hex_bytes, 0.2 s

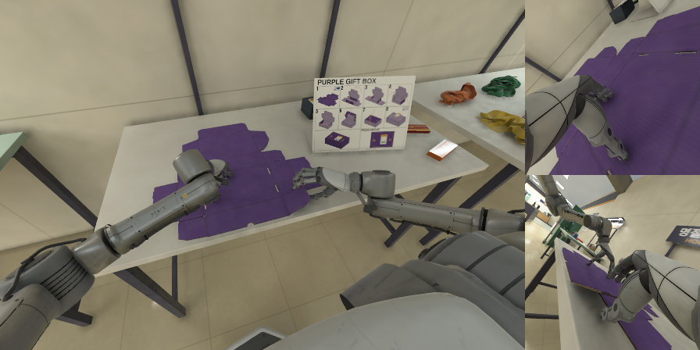R 141 546 451, -66 74 15, -72 -67 16, 64, tips 12 11 134, 25 91 135, 6 91 135, -11 92 131. L -145 572 500, 0 100 4, -22 4 -97, 104, tips 9 11 132, 25 -112 135, 7 -112 135, -11 -113 131. Base. Head -27 46. Camera 1388, 0 72 70, 100 0 0

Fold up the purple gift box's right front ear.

87D8FC8348008008006288008008008008008008008008008008008008008008008008008001B98007F47FF800800800800800800800800800800800800800800
